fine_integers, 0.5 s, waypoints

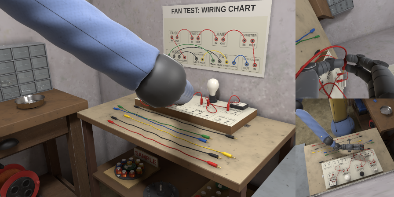R 907 -141 133, 41 91 -7, 36 -9 93, 3, tips 0 -13 159, 15 12 160, -15 12 161. Base. Camera -93 -909 496, 75 58 -32, 60 -80 -4
90664,-14092,13344,8757,20928,21223,250,0,-1313,15898,1517,1172,16011,-1517,1204,16107,0,0,0

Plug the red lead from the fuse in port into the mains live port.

92977,-14987,13191,16077,13590,23304,0,0,355,14776,1517,-113,15261,-1517,-410,15179,1,3,4
